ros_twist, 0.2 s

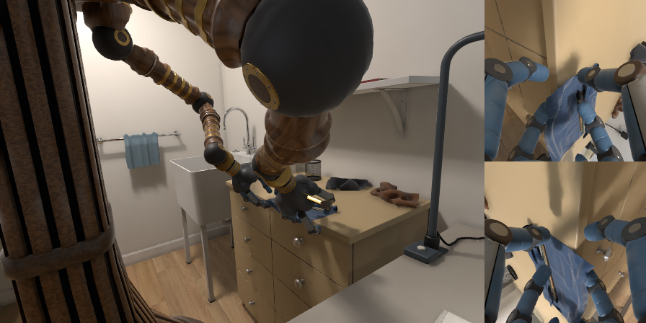R 546 -247 171, 69 13 -71, -57 70 -42, 62, tips 0 -40 179, 46 0 178, 0 42 179, -42 0 179. L 544 -5 170, 70 -14 -70, 57 70 43, 54, tips 0 35 179, 42 0 178, 0 -38 179, -38 0 179. Base. Camera 0 -781 494, 48 86 -18, 86 -50 -7

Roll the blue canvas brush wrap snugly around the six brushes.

right_twist: {linear: {x: -0.007, y: 0.012, z: -0.006}, angular: {x: 0.00, y: 0.00, z: 0.00}}
right_gripper: {position: 0.053}
right_thumb: {thumb_x: 0.000, thumb_y: 0.016, thumb_z: 0.000}
right_index: {index_x: -0.012, index_y: 0.000, index_z: 0.000}
right_middle: {middle_x: 0.000, middle_y: -0.014, middle_z: 0.000}
right_ring: {ring_x: 0.015, ring_y: 0.000, ring_z: 0.000}
left_twist: {linear: {x: -0.006, y: -0.009, z: -0.002}, angular: {x: 0.00, y: 0.00, z: 0.00}}
left_gripper: {position: 0.045}
left_thumb: {thumb_x: 0.000, thumb_y: -0.016, thumb_z: 0.000}
left_index: {index_x: -0.012, index_y: 0.000, index_z: 0.000}
left_middle: {middle_x: 0.000, middle_y: 0.014, middle_z: 0.000}
left_ring: {ring_x: 0.014, ring_y: 0.000, ring_z: 0.000}
cmd_vel: {linear: {x: 0.000, y: 0.000}, angular: {z: 0.00}}
